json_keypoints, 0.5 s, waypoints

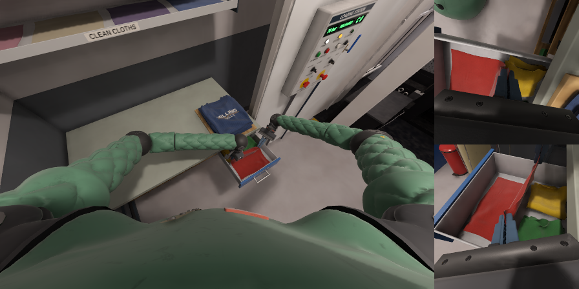R 659 -300 789, -62 52 -59, 51 83 20, 2. L 565 -102 794, 4 13 -99, 85 52 10, 2. Base. Head 0 58. Camera 134 -5 1664, 52 0 -85, 0 -100 0
{"right": {"points": [733.2, -362.8, 859.5, 653.3, -309.4, 786.8, 664.6, -291.0, 791.3]}, "left": {"points": [560.6, -116.8, 913.1, 574.5, -95.9, 795.3, 555.9, -107.5, 793.1]}, "base": [0.0, 0.0, 0.000], "head": [-0.002, 1.013]}

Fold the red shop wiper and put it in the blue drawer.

{"right": {"points": [731.3, -340.1, 862.4, 654.5, -311.0, 774.2, 659.5, -289.3, 779.9]}, "left": {"points": [550.1, -123.4, 900.3, 570.8, -99.7, 784.0, 551.5, -111.7, 780.4]}, "base": [0.1, 0.1, 0.001], "head": [-0.003, 1.010]}
